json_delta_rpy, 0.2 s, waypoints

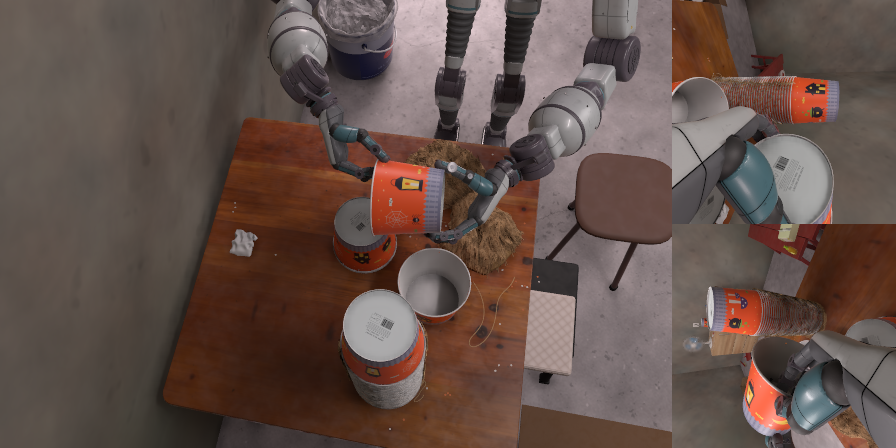R 741 -195 418, 22 97 4, 70 -13 -70, 0, tips 24 53 149, 31 68 150, 6 69 148. L 790 -68 364, 20 -91 35, -88 -1 48, 119, tips 13 16 149, 31 -134 148, 5 -135 149. Camera 1406 -39 1619, -38 -17 -91, -20 98 -10

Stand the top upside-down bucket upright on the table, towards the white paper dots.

{"right": {"position": {"x": 0.0, "y": 0.3, "z": -0.3}, "rotation": {"roll": 0.0, "pitch": 0.1, "yaw": 0.0}, "thumb": {"thumb_x": 1.0, "thumb_y": 10.6, "thumb_z": -4.5}, "index": {"index_x": -0.4, "index_y": -6.3, "index_z": -2.7}, "middle": {"middle_x": 0.3, "middle_y": -5.7, "middle_z": -3.2}}, "left": {"position": {"x": -0.7, "y": 0.2, "z": 0.9}, "rotation": {"roll": -0.2, "pitch": -0.1, "yaw": -0.3}, "thumb": {"thumb_x": 0.0, "thumb_y": -0.4, "thumb_z": -0.6}, "index": {"index_x": 0.0, "index_y": 1.3, "index_z": 0.1}, "middle": {"middle_x": 0.0, "middle_y": 1.2, "middle_z": 0.1}}}
